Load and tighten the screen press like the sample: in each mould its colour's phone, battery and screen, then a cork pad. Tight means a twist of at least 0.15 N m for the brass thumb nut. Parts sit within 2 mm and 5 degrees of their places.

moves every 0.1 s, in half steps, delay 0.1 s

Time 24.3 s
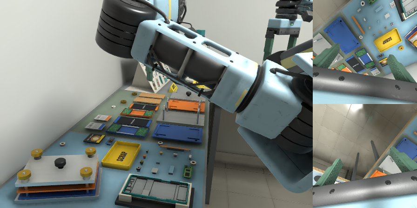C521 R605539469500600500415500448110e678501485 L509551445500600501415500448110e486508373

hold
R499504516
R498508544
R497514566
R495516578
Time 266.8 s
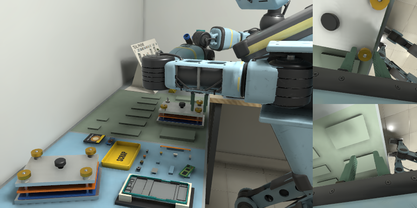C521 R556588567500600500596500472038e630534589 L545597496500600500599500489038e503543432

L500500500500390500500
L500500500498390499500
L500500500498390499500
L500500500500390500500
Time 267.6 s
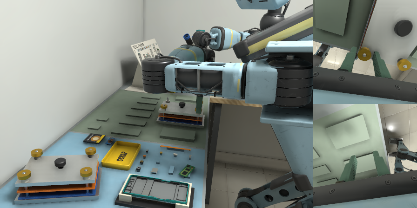C521 R556588567500600500596500472038e630534589 L546597496500600500502500600038e503546432

hold
L500500500500498500500
L500500500500500500481
hold
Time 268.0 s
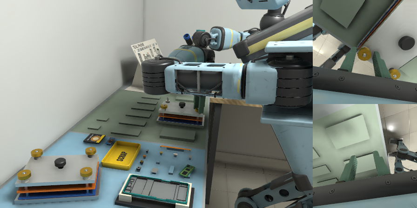C521 R556588567500600500596500472038e630534589 L545597496500600500475500597038e503546432

hold
hold
L501500503500512500500
L501500503500552500500
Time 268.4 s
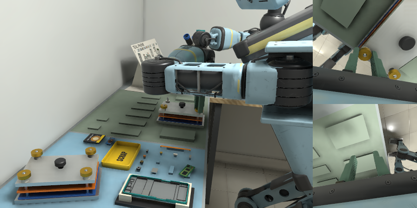C521 R556588567500600500596500472038e630534589 L546597496500600500475500597027e503546432

L499500502500590500500
L499500502503608499500
L499500502503610499500
L501500503503610499500e499486502
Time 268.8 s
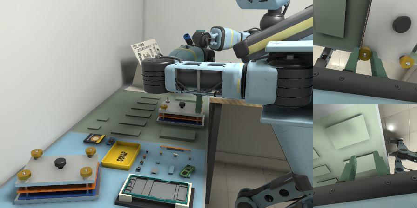C521 R556588567500600500596500472038e630534589 L546597496500600500531500595027e503545432

L501500503503610499500
L499500502503610499500
L499500502503610499500
L499500502503610499500
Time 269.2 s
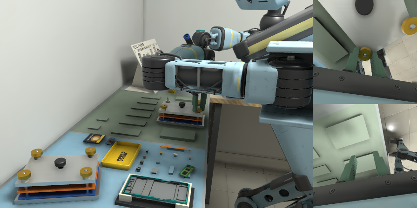C521 R556588567500600500596500472038e630534589 L546597496500600499591500540027e503543432

L501500503503610499500
L501500503503610499500
L501500503501610498500
L499500502501610498500
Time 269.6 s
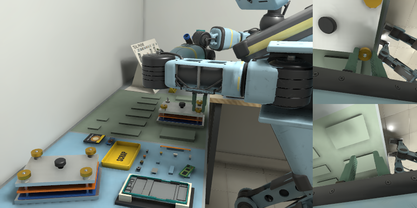C521 R556588567500600500596500472038e630534589 L546598496499600500591500460027e503542433

L499500502501610498500
L499500502501610498500
L499500502501610498500
L499500502501610498500e499492497
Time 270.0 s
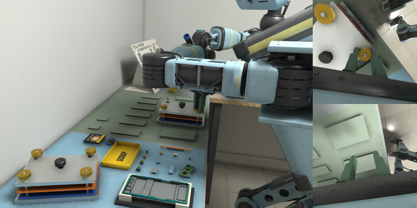C521 R556588567500600500596500472038e630534589 L546598496499600500532500405027e503542433

L499500502501610498500
L499500502501610498500
L499500502501610498500
L499500502501610498500
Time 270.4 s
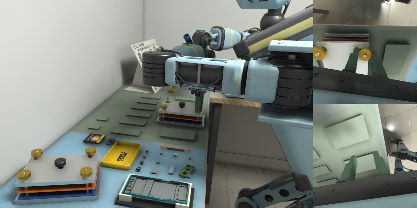C521 R556588567500600500596500472038e630534589 L546598496500600500451499413027e503541432

L499500502503610499500
L499500502503610499500
L499500502503610499500
L499500502501610498500
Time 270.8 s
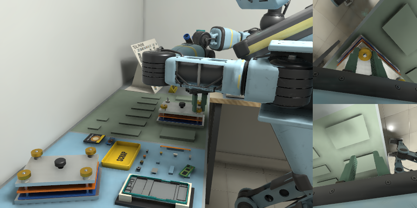C521 R556588567500600500596500472038e630534589 L546598496500600500402500478027e503540432

L499500502501598498500
L499500502501558498500
L499500502501520498500
hold
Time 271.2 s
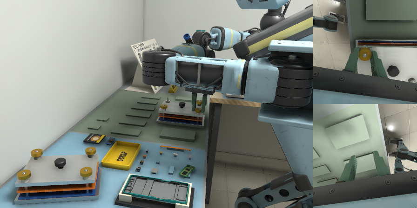C521 R556588567500600500596500472038e630534589 L546598496500600500410500543027e503540433

hold
L499500502500498500511
hold
hold
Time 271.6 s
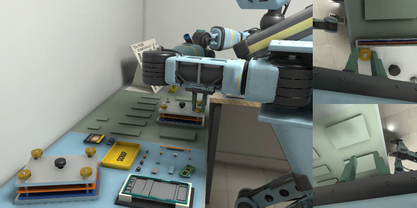C521 R556588567500600500596500472038e630534589 L546598496500600500410500544029e503540433

L503500499501500498500
hold
L500500500
hold
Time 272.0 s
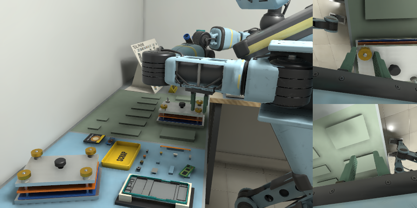C521 R556588567500600500596500472038e630534589 L546598496500600500410500544038e503540432

hold
L498496499
L495474496
L487452489500496500506
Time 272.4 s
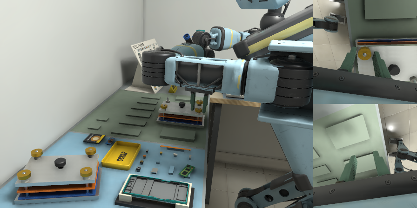C521 R556588567500600500596500472038e630534589 L545597496500600500410500544038e503540432

L466456474500472500500e483468467
L446476459500446500500
L429494447500432500500
L418506442500428500500
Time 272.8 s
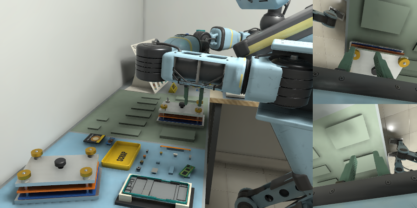C521 R556588567500600500596500472038e630534589 L537589489500600501402500518044e499535425

L415514438498428499500
L418516437498428499500
L418516437497426501500
L415516438499426502500
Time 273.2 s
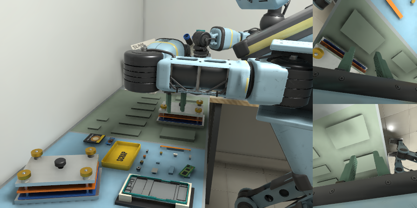C521 R556588567500600500596500472038e630534589 L518592476500600500407501463044e493536405

L415516438500428500500e496502417
L417516439500428500500
L417514439497428501500
L415516438497428501500
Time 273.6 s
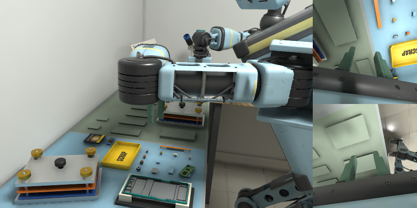C521 R556588567500600500596500472038e630534589 L500595462500600501441500419044e492538387

L415516438500426500500
L417516439500426500500
L417516439499428502500
L417516439499428502500e509500459
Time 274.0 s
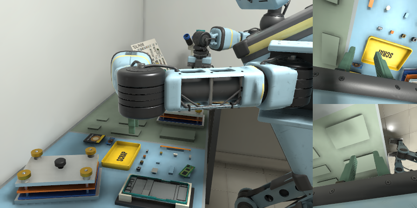C521 R556588567500600500596500472038e630534589 L479599446500600500500500400044e495540371

L416516436500428500500e509500465
L416514436500428500500e509506472
L417514439499428502500e506504481
L422518443497432501500
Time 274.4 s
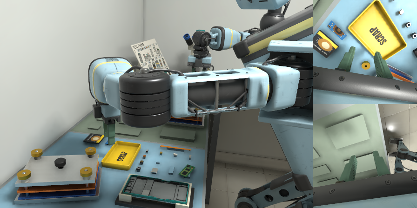C521 R556588567500600500596500472038e630534589 L463602434500600500547500412044e496541366

L439512455500446500500
L461508470500466500500
L480506485499482502500
L492506498
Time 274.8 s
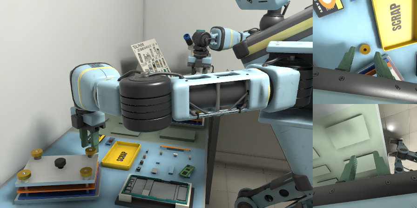C521 R556588567500600500596500472038e630534589 L451605425500600500575500434044e497542364

hold
hold
hold
L501518496
L502534492
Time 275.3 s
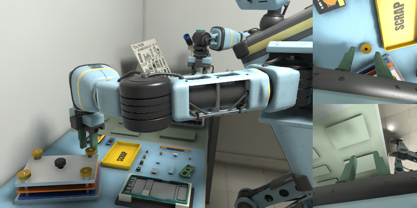C521 R556588567500600500596500472038e630534589 L450605425500600500576500435044e497542364

L502540492
L501532498
L500524500
L500514500
